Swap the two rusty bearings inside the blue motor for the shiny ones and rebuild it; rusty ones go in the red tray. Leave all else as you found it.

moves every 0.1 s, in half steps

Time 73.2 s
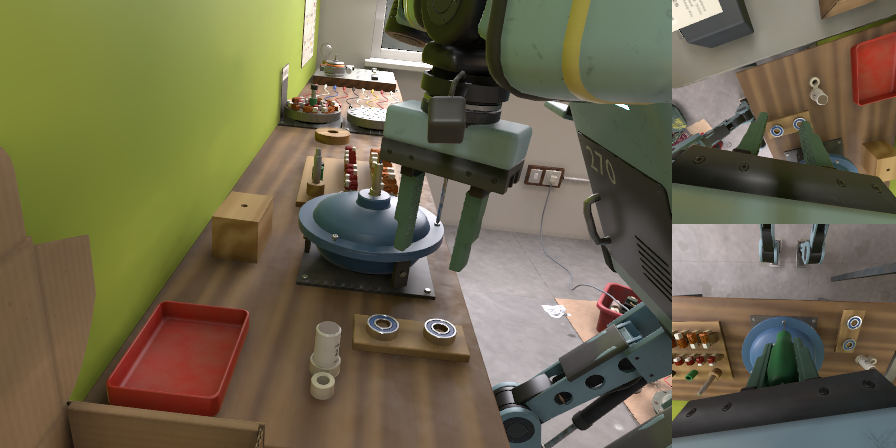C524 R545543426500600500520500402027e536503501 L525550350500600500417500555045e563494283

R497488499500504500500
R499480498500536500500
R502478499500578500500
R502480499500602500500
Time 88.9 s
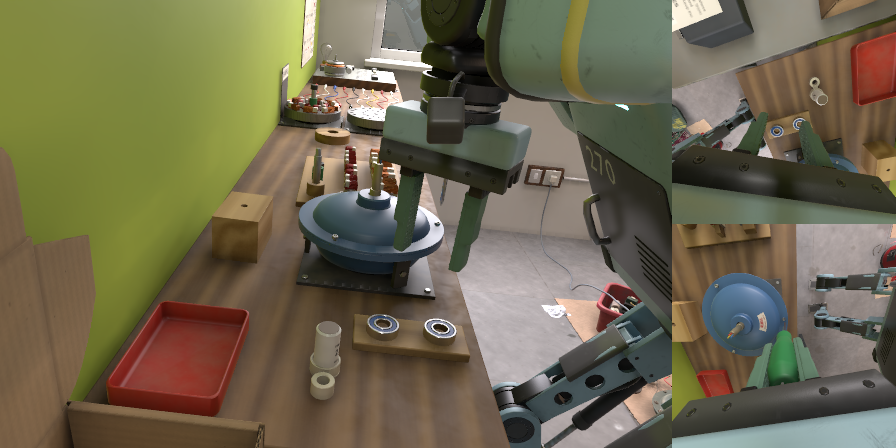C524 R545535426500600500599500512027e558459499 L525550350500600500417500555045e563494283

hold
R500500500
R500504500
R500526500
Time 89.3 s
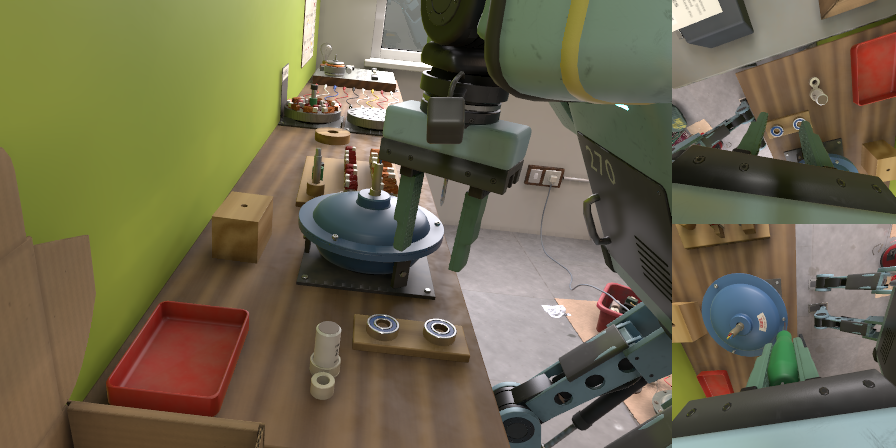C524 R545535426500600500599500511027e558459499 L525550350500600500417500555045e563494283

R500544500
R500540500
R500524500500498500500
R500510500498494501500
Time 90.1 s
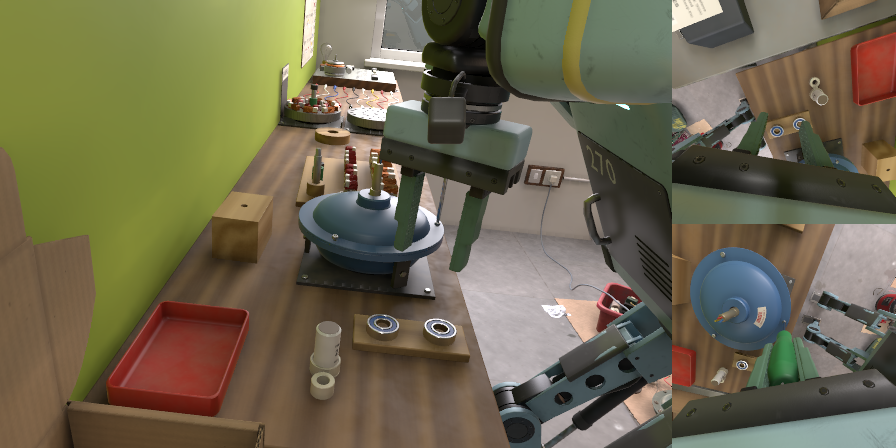C524 R545542426499600501582500557027e551467500 L525550350500600500417500555045e563494283

R497506499499382498500
R499506498497382499500
R501506497498382501500
R501506497497382499500
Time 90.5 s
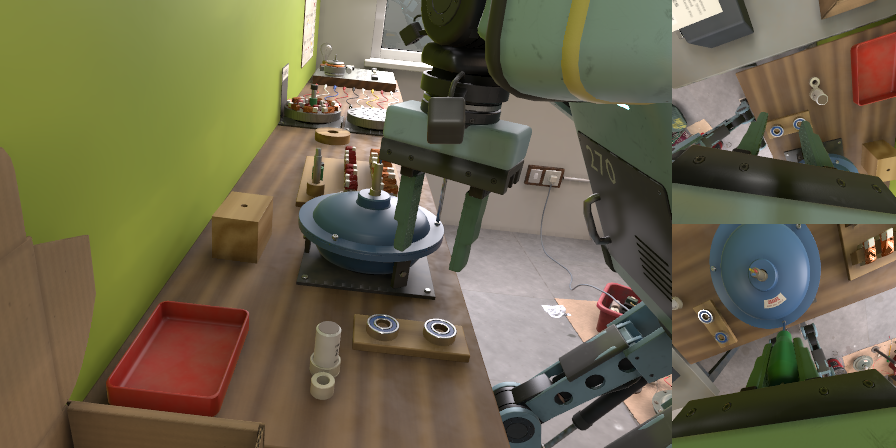C524 R545542426499600501510500600027e545477502 L525550350500600500417500555045e563494283

R499506498499382498500
R501506497499382498500e484536501
R502506499499382498500
R502506499497382499500
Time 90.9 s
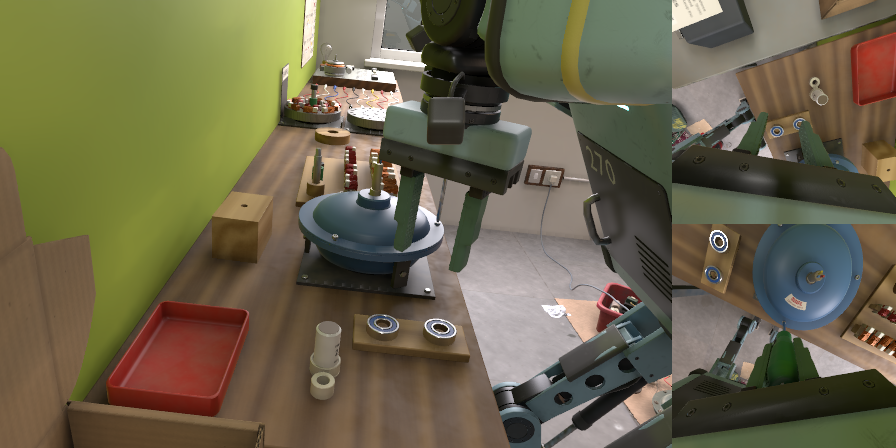C524 R545542425499600500431499572027e542484502 L525550350500600500417500555045e563494283

R502506499497384499500
R502506499499386498500e489528499
R502506499499390498500e494516502
R501506502499388498500
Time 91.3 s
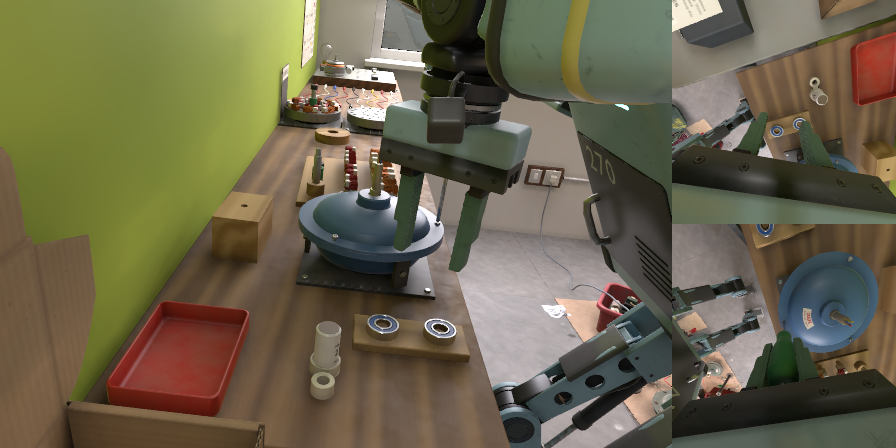C524 R545542425500600500400500498027e540490502 L525550350500600500417500555045e563494283

R501506502500384500500e491526499
R501506502500382500500
R501506502500382500500
R499506503500382500500
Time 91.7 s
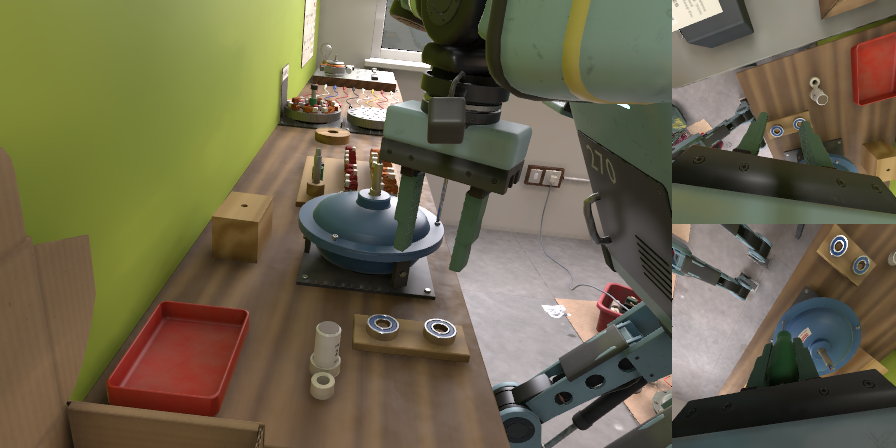C524 R545542425500600500436500423027e538496502 L525550350500600500417500555045e563494283

R499506503500382500500e492530496
R498506501500382500500
R498506501498386501500
R498506501498420501500e496520501
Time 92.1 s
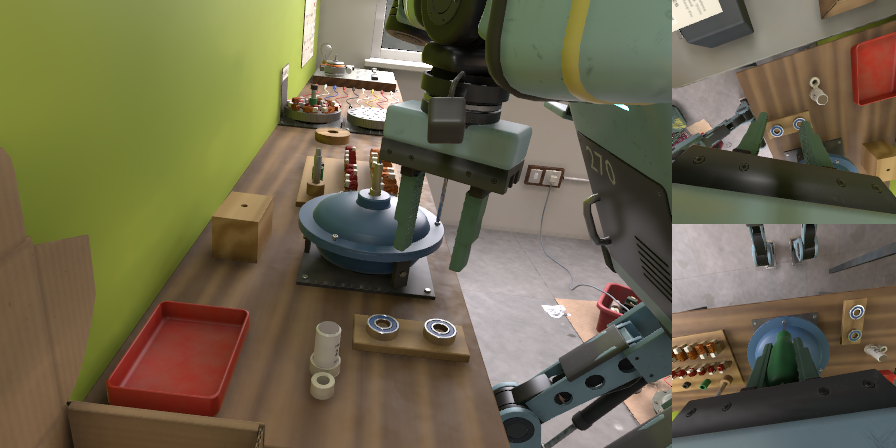C524 R545542426500600500513500401027e536502501 L525550350500600500417500555045e563494283

R498506501498466501500
hold
hold
R497496499
R497486499500508500500
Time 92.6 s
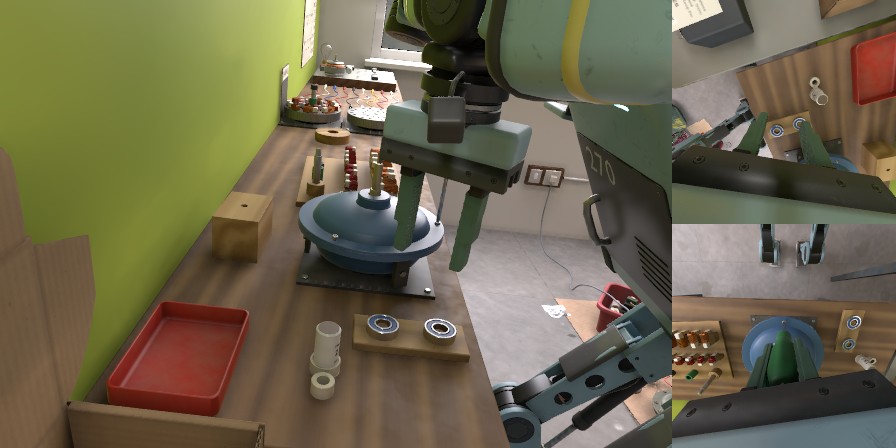C524 R545542426500600500520500402027e536502501 L525550350500600500417500555045e563494283

R499478498500544500500
R504478499500586500500
R504480499500606500500e512456504
R502482499500608500500
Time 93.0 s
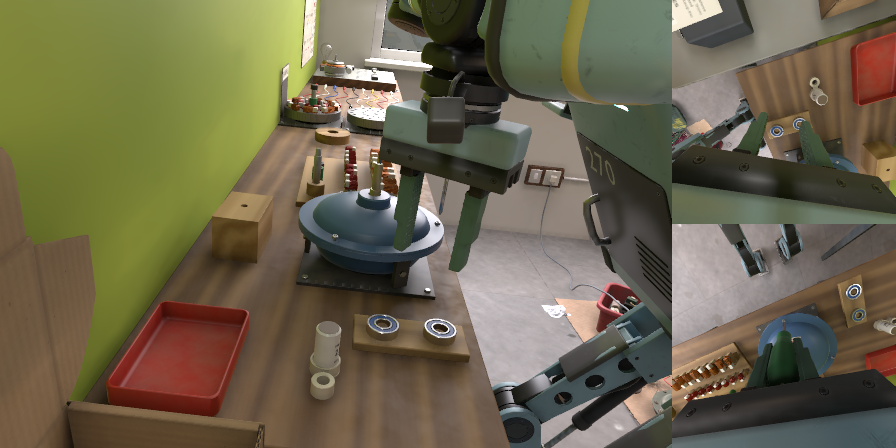C524 R545538425500600500469500405027e537496501 L525550350500600500417500555045e563494283

R502482499500610500500
R502484499502608499500
R499490498502608499500e515458501
R497496499500608500500e516462503
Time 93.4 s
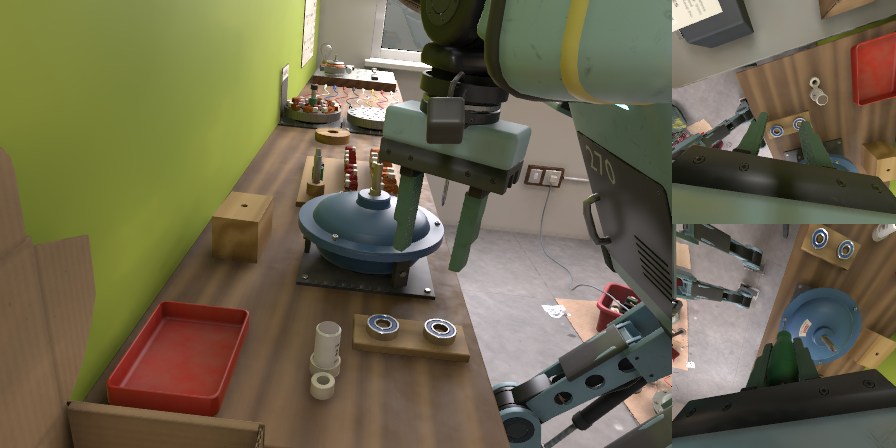C524 R546535425500600500410500457027e540487501 L525550350500600500417500555045e563494283

R497498499500608500500
R498500501500610500500e516466503
R498500501500610500500
R498498501500608500500
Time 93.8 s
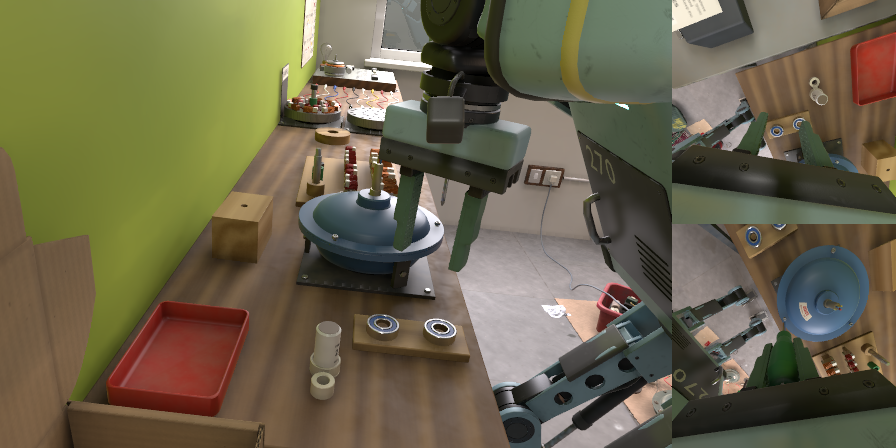C524 R545535425500600500404500527027e544480502 L525550350500600500417500555045e563494283

R498498501500608500500e520464502
R497500503500610500500
R499500503500610500500
R499500503499610498500e525462498
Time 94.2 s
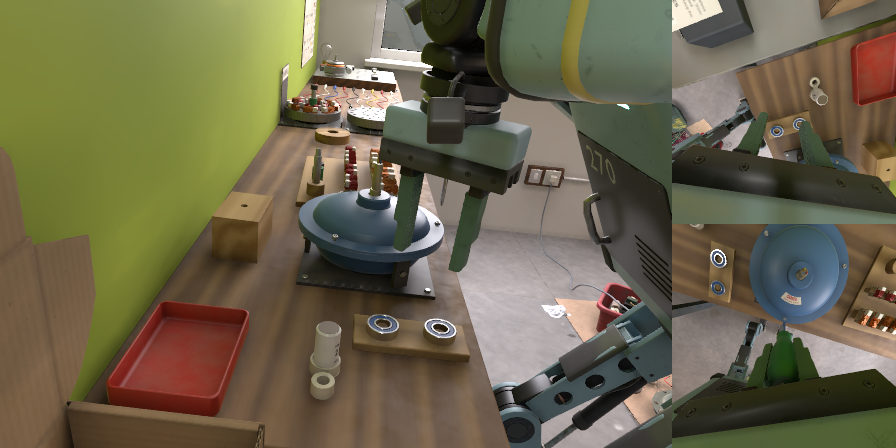C524 R545535425500600500462500593027e548473502 L525550350500600500417500555045e563494283

R499498503499608498500
R501498502502608499500
R501500502502610499500
R501500502500610500500e532458489
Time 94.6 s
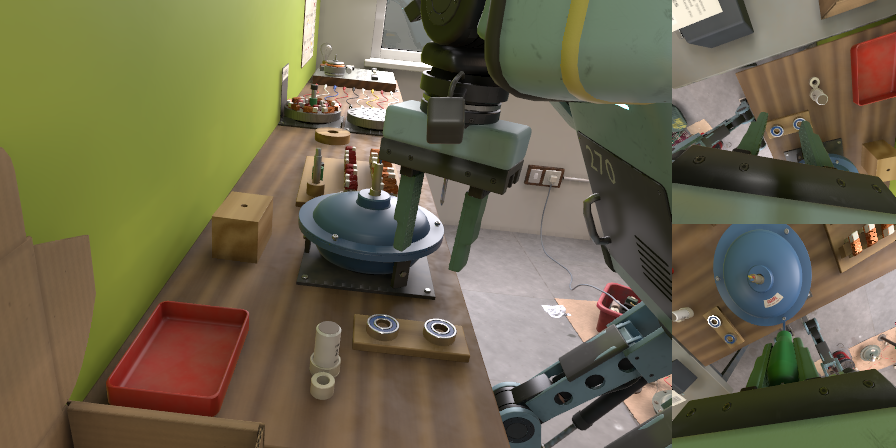C524 R545535426500600500531500595027e553465501 L525550350500600500417500555045e563494283

R501500502500608500500
R503498501500606500500
R503498501500594500500e511488496
R501500502499578498500e491512505
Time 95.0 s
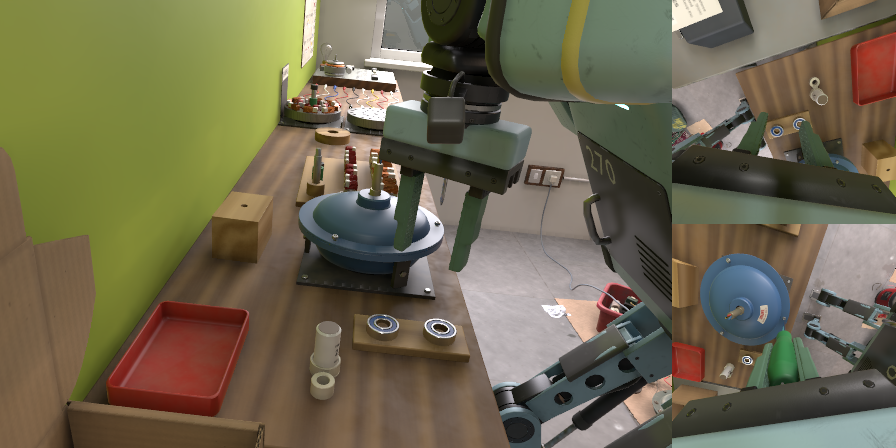C524 R545534426499600500593501538027e559458499 L525550350500600500417500555045e563494283

R501500502499552498500
R500500500500528500500e498502501
R502500499500512500500
hold
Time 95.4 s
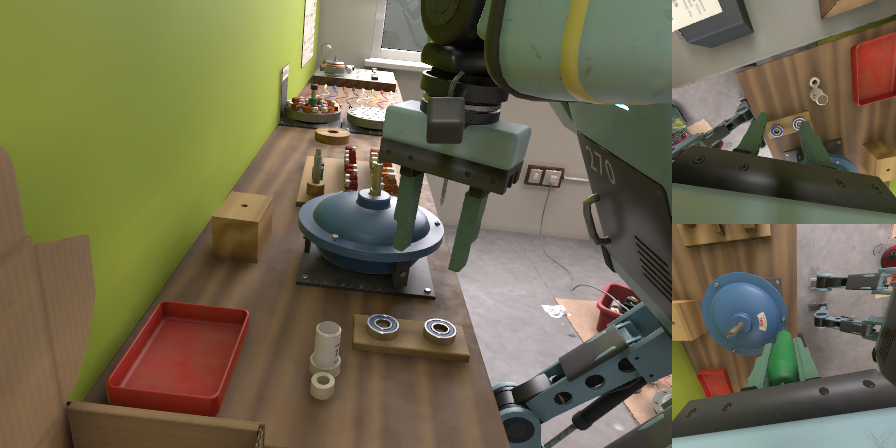C524 R545535426500600500599500512027e558460500 L525550350500600500417500555045e563494283

hold
R500524500500502500500
R499546498500506500500
R500540500
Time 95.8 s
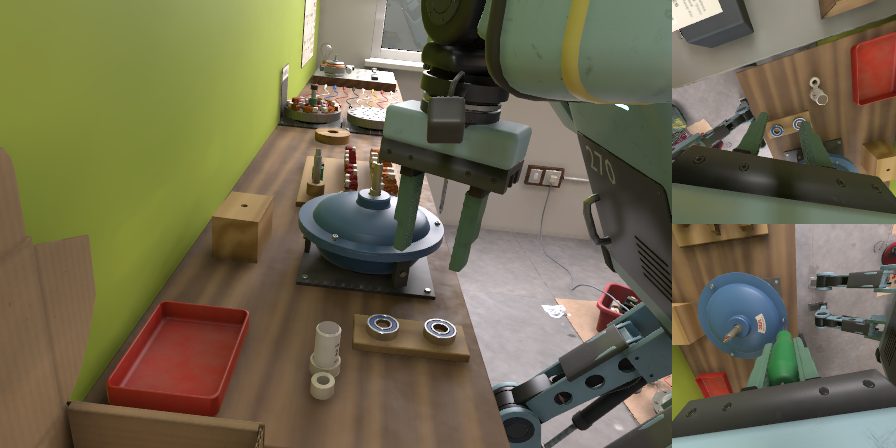C524 R545538426500600500599500510027e556461499 L525550350500600500417500555045e563494283

R500522500
R502510499500494500500
R502508499500482500500
R500506500500446500500
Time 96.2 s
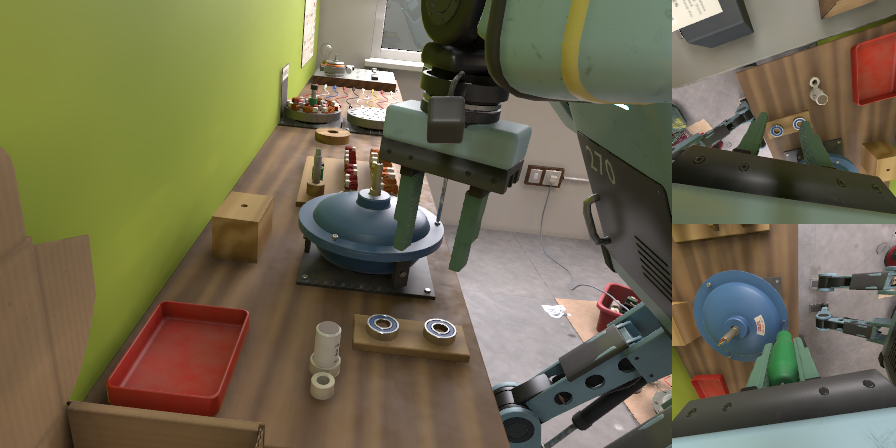C524 R545542426499600500599501512027e555462498 L525550351500600500417500555045e563494283

R499506498499408498500e461556517
R497506499499388498500
R497506499499384498500
R499506498499384498500
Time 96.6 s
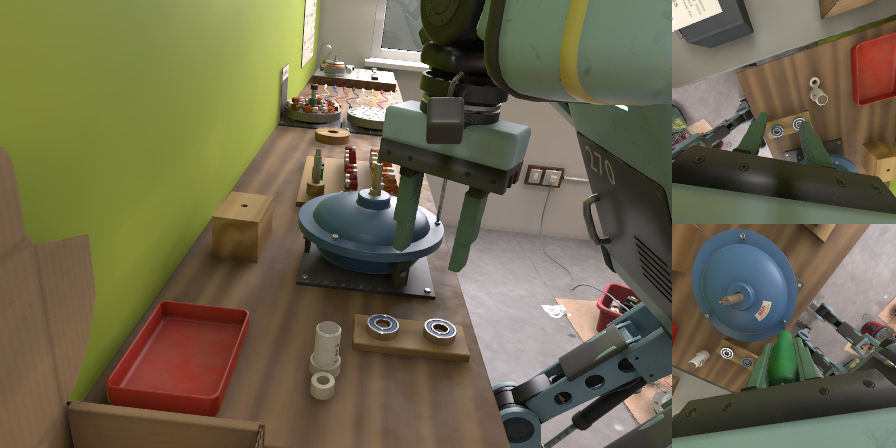C524 R545542426500600501563500578027e548472501 L525550350500600500417500555045e563494283

R499506498498386501500
R499506498497384499500
R499506498499384498500
R501506497499386498500e482536504
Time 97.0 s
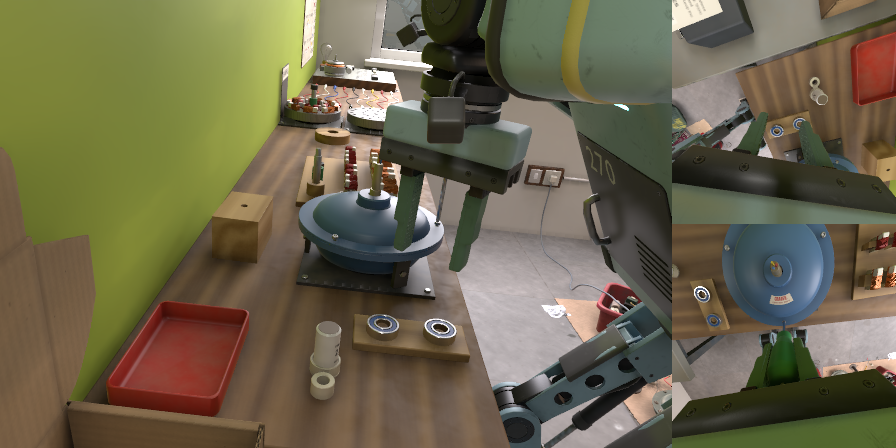C524 R545542425500600501494499600027e544481502 L525550350500600500417500555045e563494283

R502506499497386499500
R502506499497384499500
R502506499499384498500e485536501
R502506499499388498500
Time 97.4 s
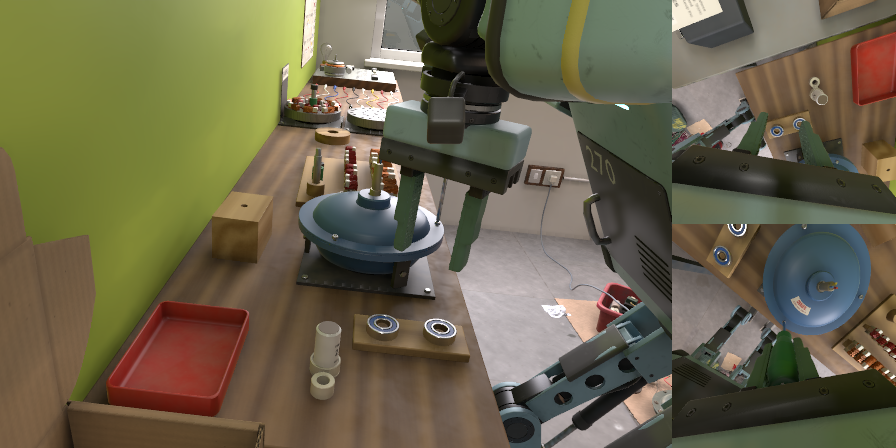C524 R545542425499600500416499554027e541487502 L525550350500600500417500555045e563494283

R502506499499392498500e492522501
R501506502499392498500e494518502
R501506502499386498500
R501506502500384500500e490532501
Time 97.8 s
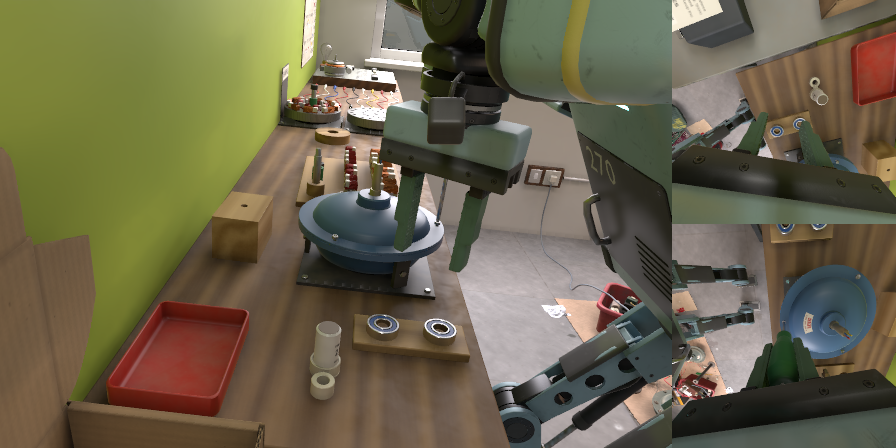C524 R545542425500600500403500476027e539492502 L525550350500600500417500555045e563494283

R501506502500384500500
R501506502500384500500
R499506503500384500500e492528496
R498506501500384500500
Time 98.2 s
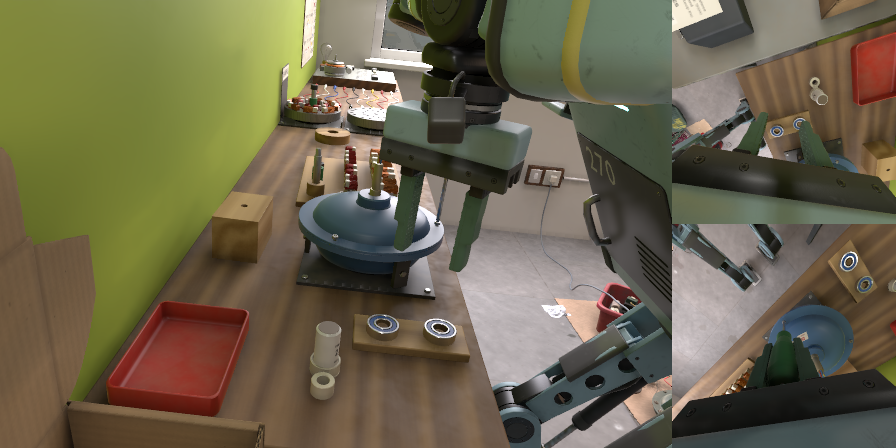C524 R545542425500600500454500411027e537498502 L525550350500600500417500555045e563494283

R498506501500386500500
R498506501500386500500e494528496
R498506501500388500500
R498506501498422501500
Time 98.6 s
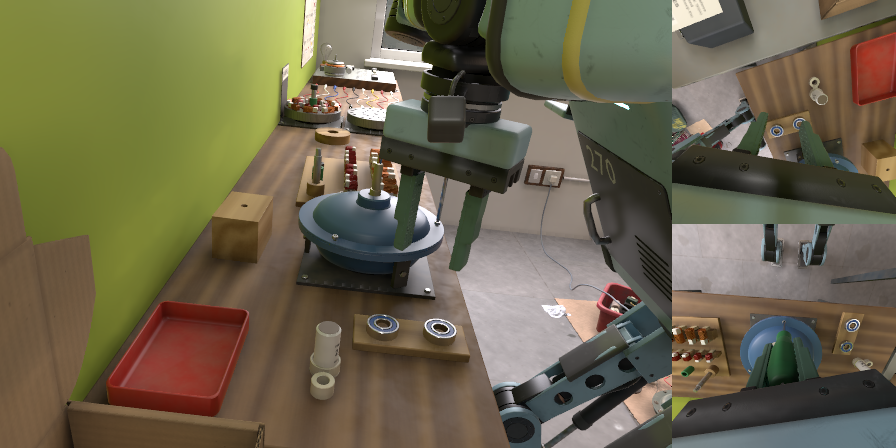C524 R545542425500600500534500406027e536503500 L525550350500600500417500555045e563494283

R498506501498466501500
hold
hold
R498496501e504484505
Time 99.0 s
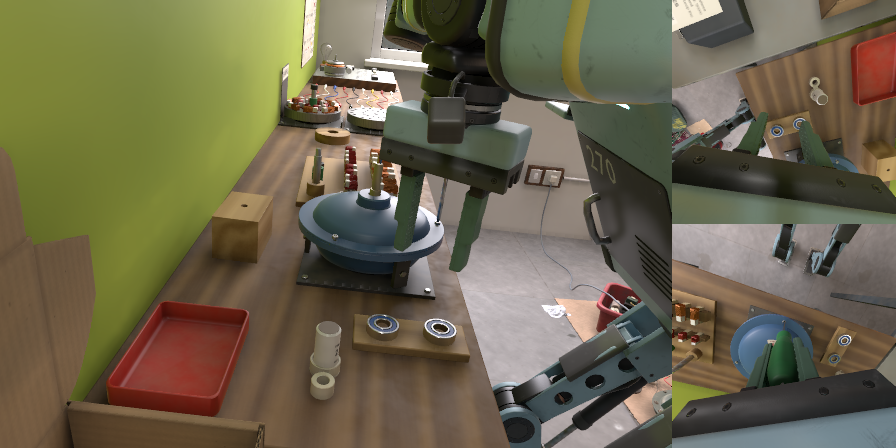C524 R545542426500600500548500412027e536504500 L525550350500600500417500555045e563494283

R498486501500502500500e508470504
R498476501500514500500e509460503
R499472504500530500500e511462507
R499470515500554500500e515464520
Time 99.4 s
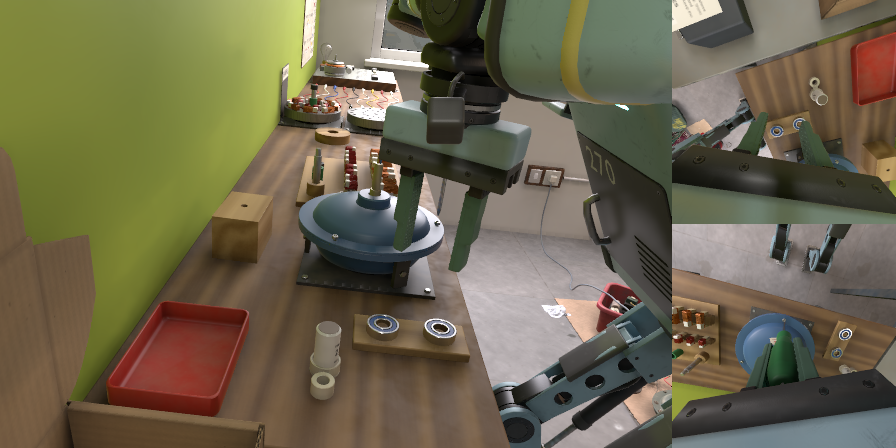C524 R545538426500600500538500407027e537497502 L525550350500600500417500555045e563494283

R498470526500578500500e520464529
R496480539500596500500e525472542
R495490548502606499500e531472553
R488496553502610499500
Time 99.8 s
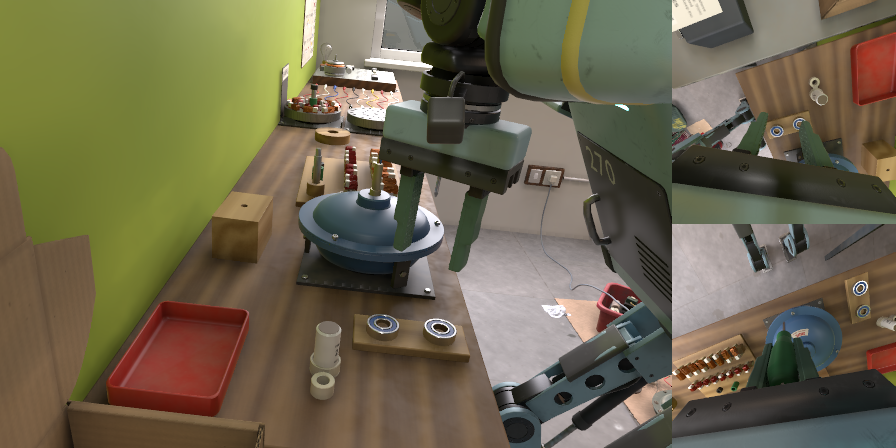C524 R544534434500600500472500404027e543490510 L525550350500600500417500555045e563494283

R479498551500610500500
R470500550500612500500
R463500546502610499500e530486540
R457500540502612499500e527482531
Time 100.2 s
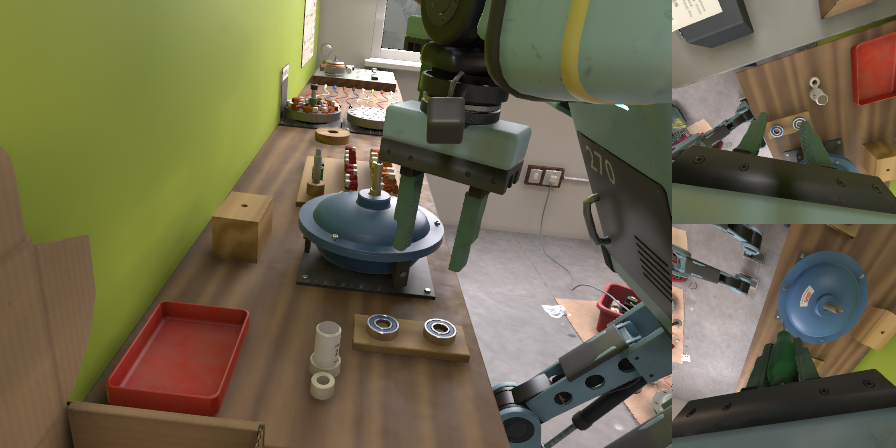C524 R540534443500600500416500446027e550488520 L525550350500600500417500555045e563494283

R453498535500612500500e522486522
R447498531500612500500e513494514
R443500525500610500500e504502505
R440500516503610501500e499496496
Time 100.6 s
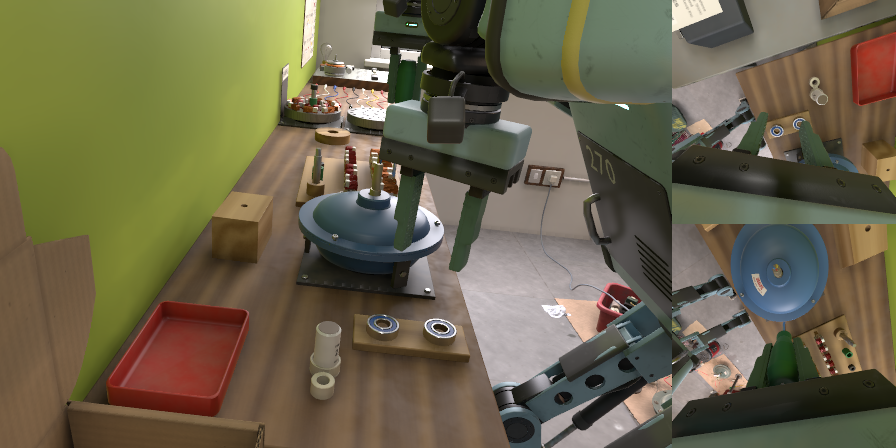C524 R527533451500600499407501536027e553486524 L525550350500600500417500555045e563494283

R440502510503610501500e496488487
R441500499500610500500e492482477
R442500492500608500500e490480472
R450500489500596500500
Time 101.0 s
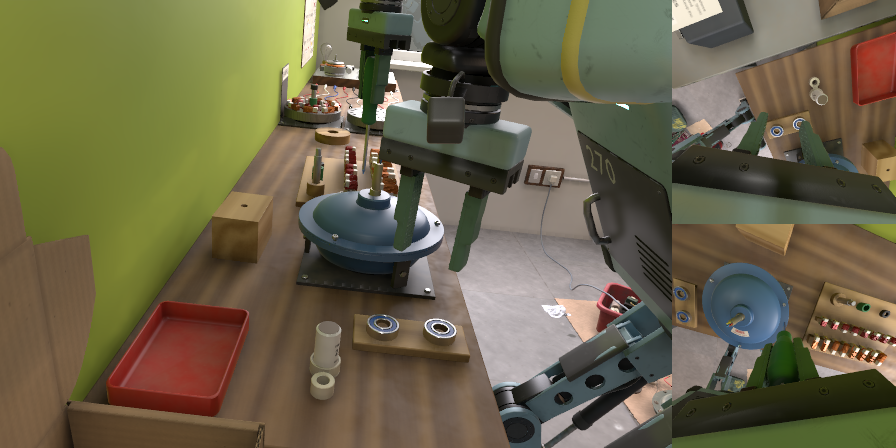C524 R516534452501600500453501588027e551483519 L525550350500600500417500555045e563494283

R458502489501580502500
R472506493501554502500
R486506496500530500500
R495506497500512500500
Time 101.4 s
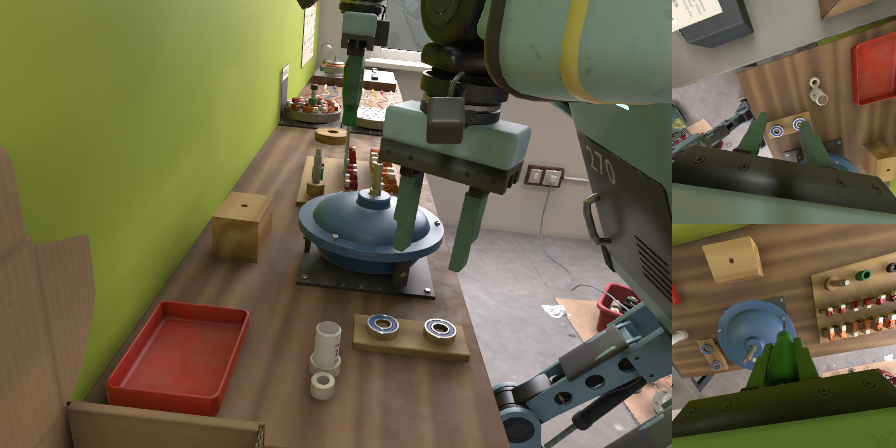C524 R508535450500600500504500600027e549482515 L525550350500600500417500555045e563494283

R497504499
hold
hold
hold
R500526500500502500500
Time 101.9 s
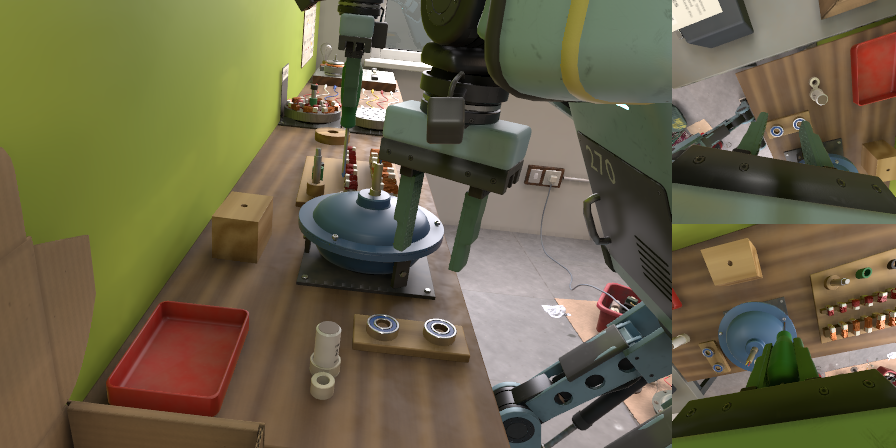C524 R508535450500600500506500600027e549482515 L525550350500600500417500555045e563494283

R499548498
R500542500
R498522501
R500510500500496500500
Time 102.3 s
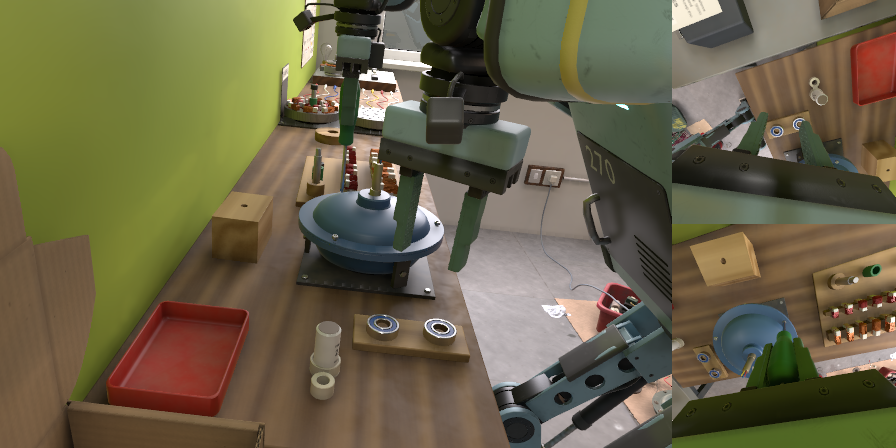C524 R508542450500600500506500600027e548486516 L525550350500600500417500555045e563494283

R500508500501484502500
R499508498500446500500
R497508499500408500500e494516502
R499508498500388500500e494516500
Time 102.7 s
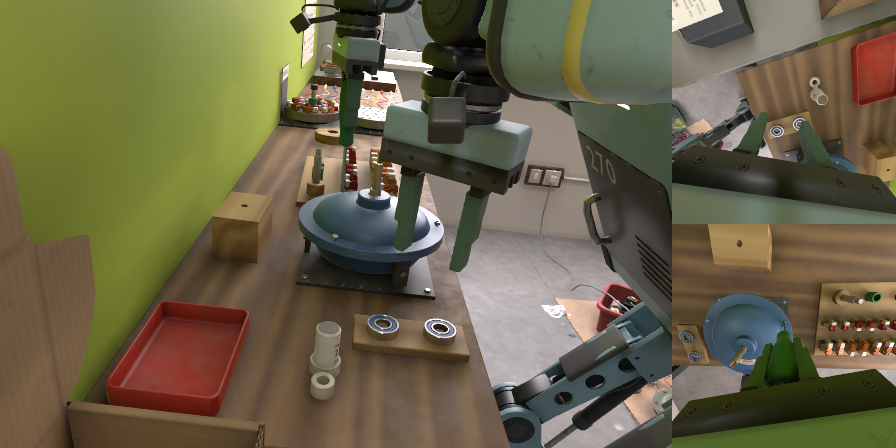C524 R508543449500600500480500598027e547487516 L525550350500600500417500555045e563494283

R499508498498384501500e496520506
R500508500498386501500e496520506
R502508499498386501500
R502508499500386500500
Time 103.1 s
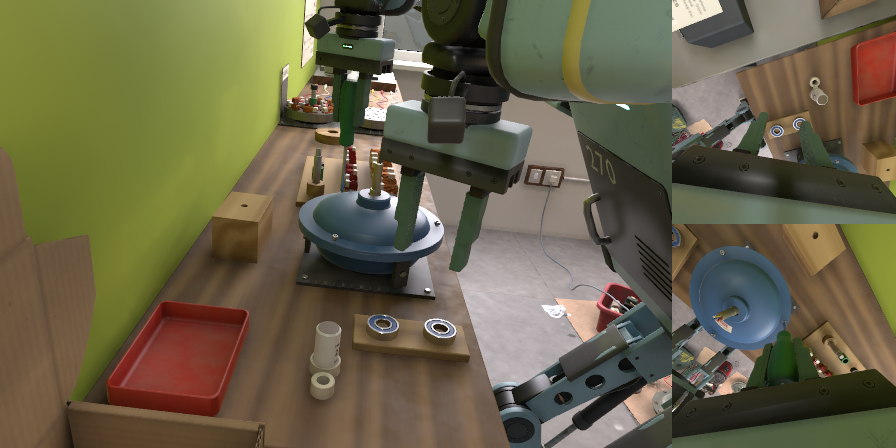C524 R508543449500600500409500541027e546491516 L525550350500600500417500555045e563494283

R502508499500386500500
R500508500500384500500e497516505
R501508502498384501500
R501508502498384501500
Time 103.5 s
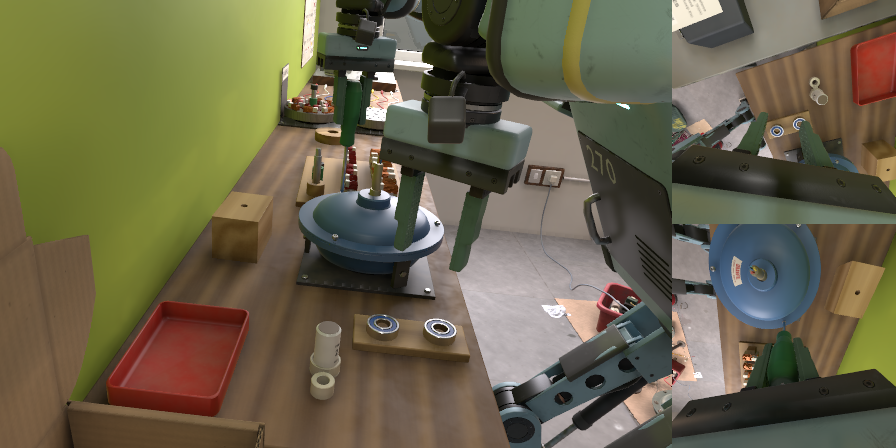C524 R508543449500600500409500459027e545494517 L525550350500600500417500555045e563494283

R500508500500386500500
R500508500500384500500e496516499
R501508502500384500500e499510503
R501508502498384501500
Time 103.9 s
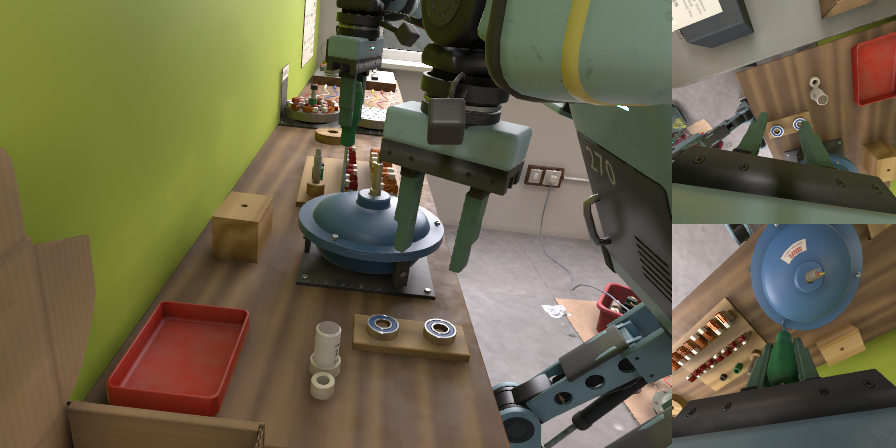C524 R509543449500600501469501405027e544497517 L525550350500600500417500555045e563494283

R501508502498392501500
R499508503500434500500
R500508500500474500500
hold
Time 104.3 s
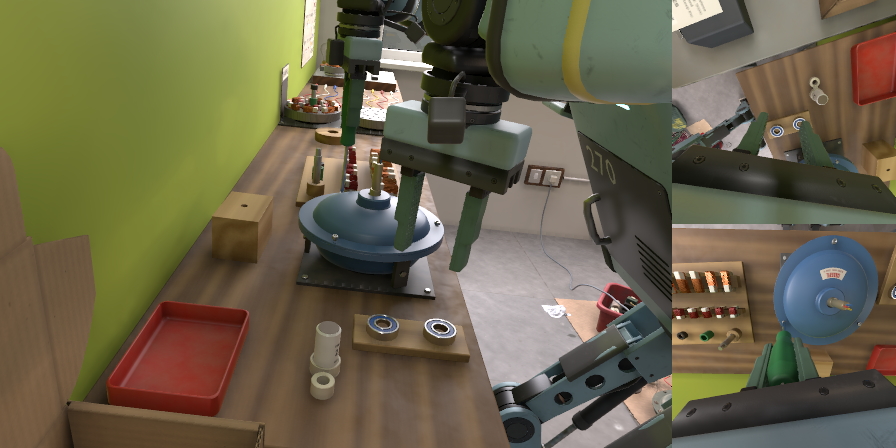C524 R509543450500600500520500402027e544499517 L525550350500600500417500555045e563494283

R500508500
R498506501
R498498501
R500486500500508500500
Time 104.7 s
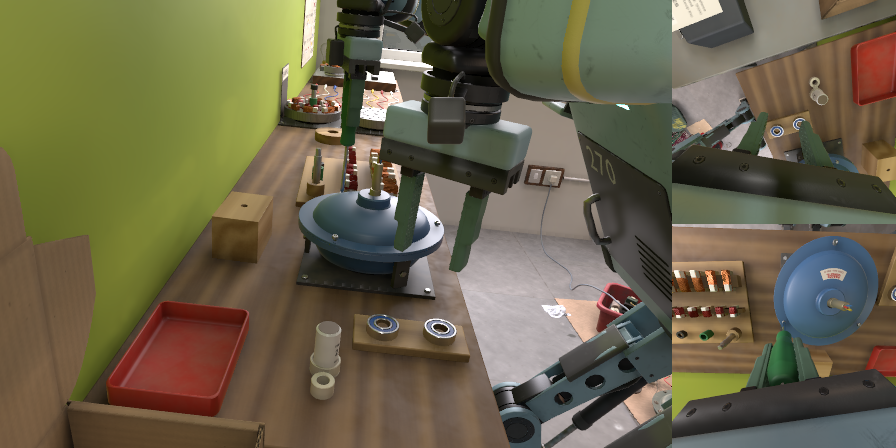C524 R509543450500600500520500402027e544499517 L525550350500600500417500555045e563494283

R500478500500544500500
R499478498500584500500e506476500
R499480498500606500500e505474496
R499480498500610500500e504474494
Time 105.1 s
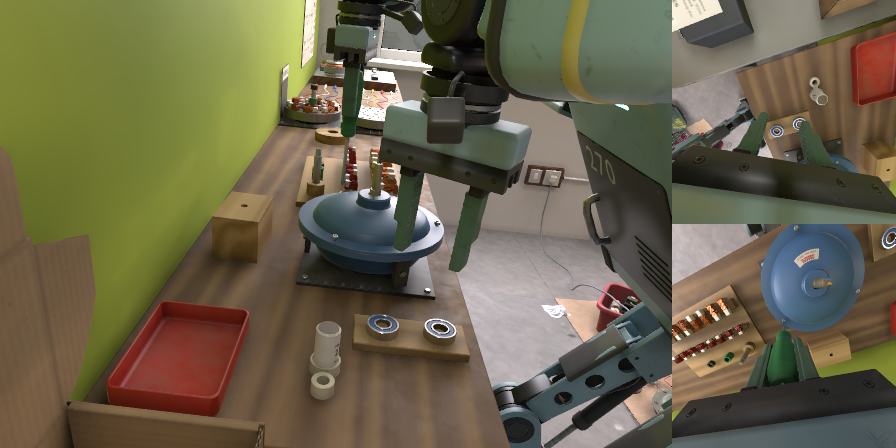C524 R509538449500600500468500405027e545495516 L525550350500600500417500555045e563494283

R499482498500608500500e504476494
R499484498500610500500e507472496
R497490499500610500500
R497494499500610500500
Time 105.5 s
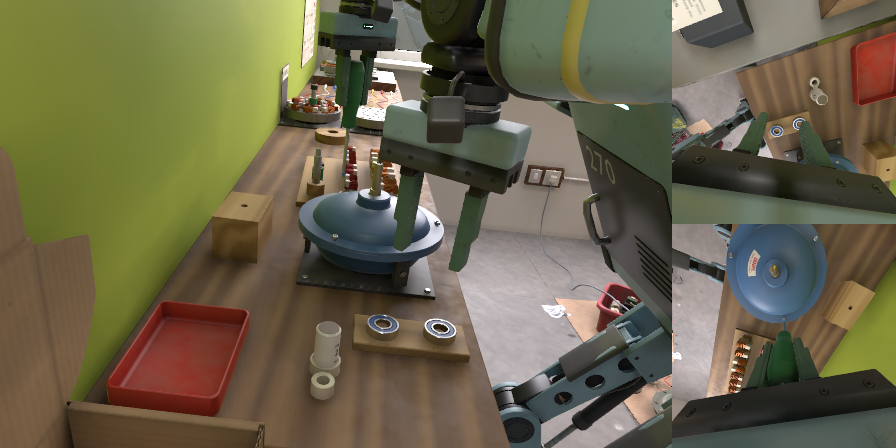C524 R508535449500600500410500457027e546490516 L525550350500600500417500555045e563494283

R498500501500610500500
R498500501500610500500e508480499
R498500501500608500500
R498498501500608500500
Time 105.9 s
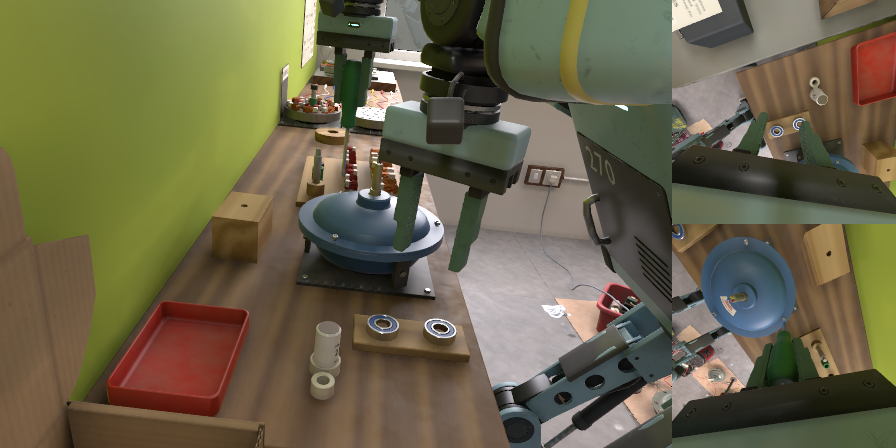C524 R508535449500600500407500536027e547486515 L525550350500600500417500555045e563494283

R498500501500610500500
R499500503500610500500e508480497
R499500503500610500500
R501498502500610500500e511474496
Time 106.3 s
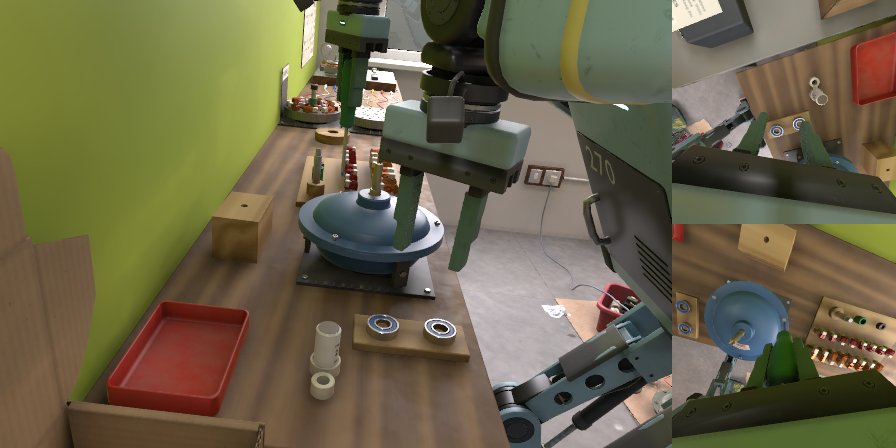C524 R508535449500600500462500592027e549483515 L525550350500600500417500555045e563494283

R501500502500610500500
R501498502500608500500
R501500502499610498500e511476494
R501500502500610500500
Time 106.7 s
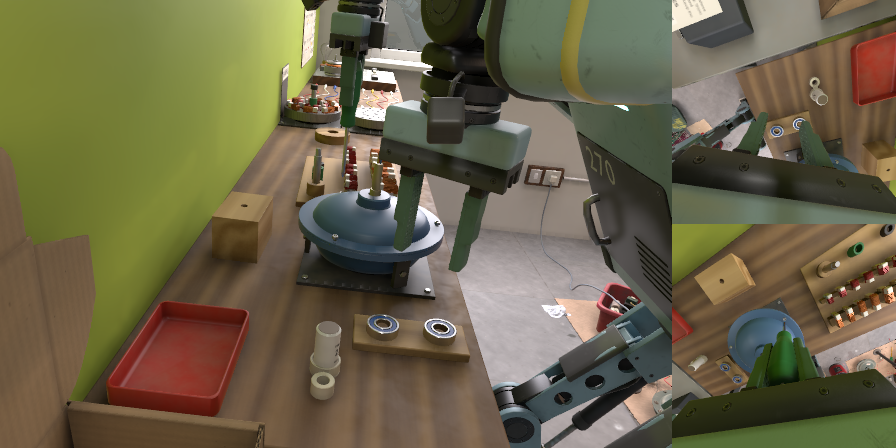C524 R508535450500600500541500591027e551478514 L525550350500600500417500555045e563494283

R501498502500610500500
R503498501500606500500
R502500499499592498500e501494497
R502500499499576498500
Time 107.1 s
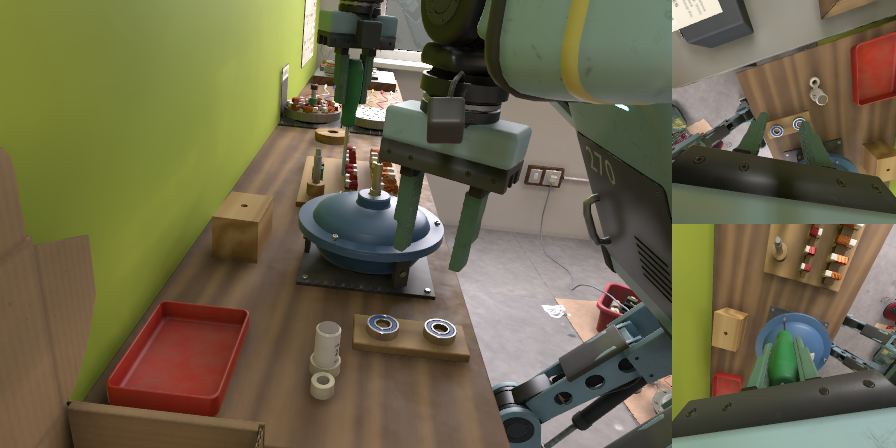C524 R508535450500600500593500537027e553474513 L525550350500600500417500555045e563494283

R500500500500552500500
R500500500500530500500
R500500500500512500500
hold
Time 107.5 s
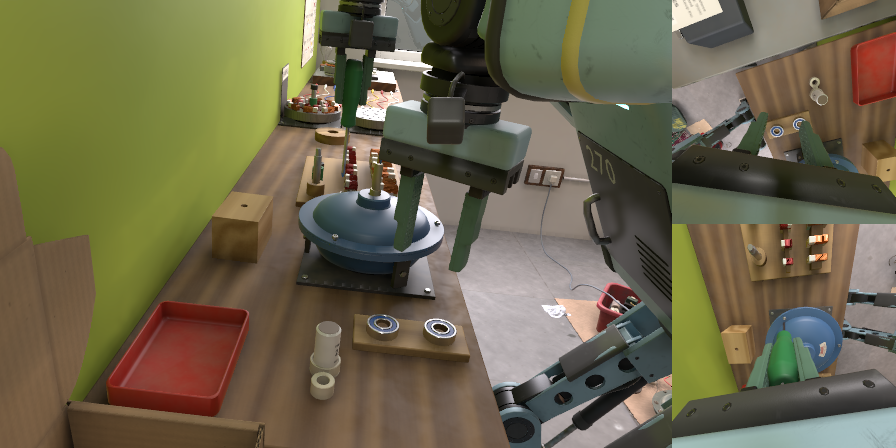C524 R508535450500600500599500511027e553473512 L525550350500600500417500555045e563494283

hold
hold
R503524501500494500500
R503546501500490500500
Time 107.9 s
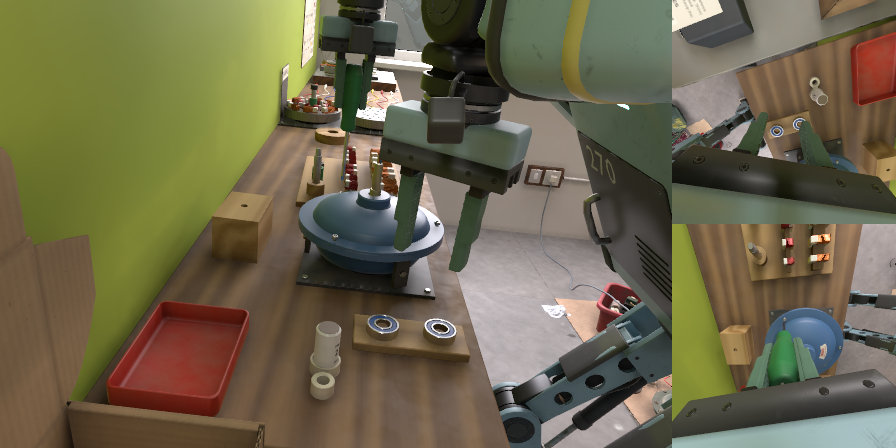C524 R508539450500600500599500514027e553474513 L525550350500600500417500555045e563494283

R501542502
R500522500500496500500
R502510499500494500500
R500508500502482499500
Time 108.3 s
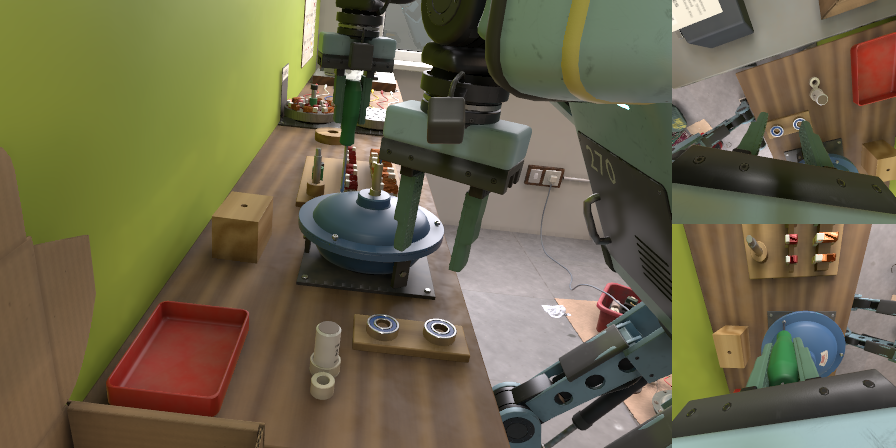C524 R508543450500600500598500519027e551476513 L525550350500600500417500555045e563494283

R498506501502444499500
R497506499500406500500
R498506501500388500500
R499506498500384500500
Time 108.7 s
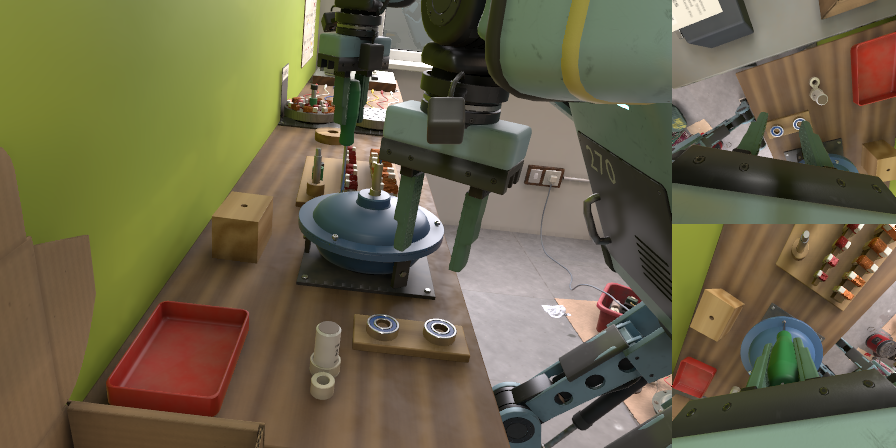C524 R508543450500600500565500576027e549481514 L525550350500600500417500555045e563494283

R499506498500384500500e491524505
R499506498500384500500
R500506500500384500500
R500506500499382498500e494522506
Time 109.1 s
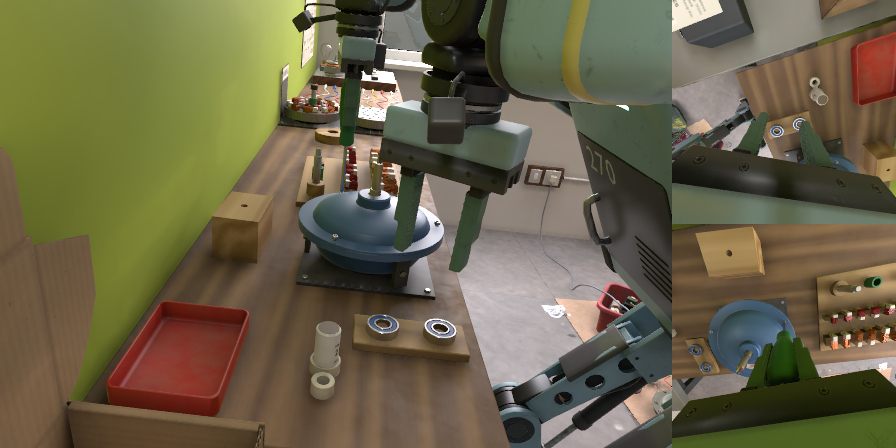C524 R508543449500600500485500599027e548486515 L525550350500600500417500555045e563494283

R500506500499384498500
R502506499500384500500
R502506499500384500500e495518504
R502506499500382500500
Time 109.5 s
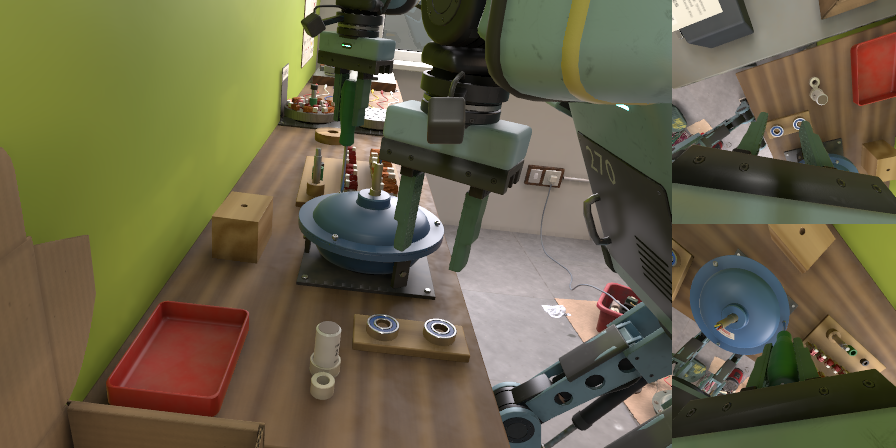C524 R508543449500600500416500554027e546489516 L525550350500600500417500555045e563494283

R500506500500384500500
R501506502500384500500
R501506502500384500500e494520502
R501506502500382500500
